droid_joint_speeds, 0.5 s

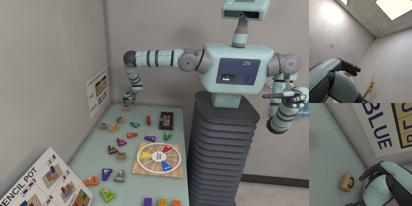R joints -3 91 -123 95 -2 -42 -139, -259 -628 83, -36 10 -93, -26 -97 0, 37, tips 12 5 104, 13 73 106, 5 37 62. L joints 22 0 -13 129 35 -55 88, 456 8 479, 31 -95 4, -92 -31 -24, 81, tips 13 10 103, 18 -89 104, 3 -89 105. Torso joints 331. Base. Camera 1023 -324 710, -90 -8 -43, -10 99 3

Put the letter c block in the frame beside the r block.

[-0.04, -0.21, -0.07, -0.28, -0.02, -0.27, -0.25, 0.53, 0.000, 0.000, 0.000, 0.000, 0.000, 0.000, 0.000, 0.000, 0.000, 0.00, 0.00, 0.00, 0.00, 0.00, 0.00, 0.00, 0.00, 0.000, 0.000, 0.000, 0.000, 0.000, 0.000, 0.000, 0.000, 0.000, -0.001, 0.000, 0.000, 0.000]
